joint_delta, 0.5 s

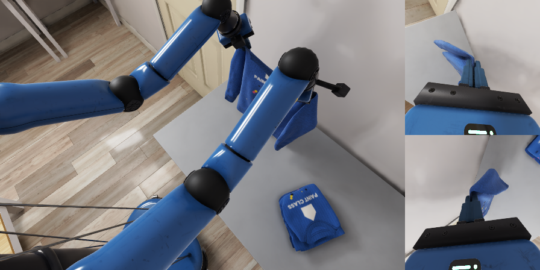R joints -10 52 63 -5 -85 -111, 798 -101 414, 51 1 -86, -74 -50 -45, 3. L joints -6 51 66 -3 -86 -115, 798 153 415, 51 0 -86, 74 -51 45, 7. Torso joints 830. Base. Camera 352 -263 985, 21 39 -90, 78 -62 -9

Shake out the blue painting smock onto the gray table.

R499551379495557459499 L504542398498549451499 B500500500
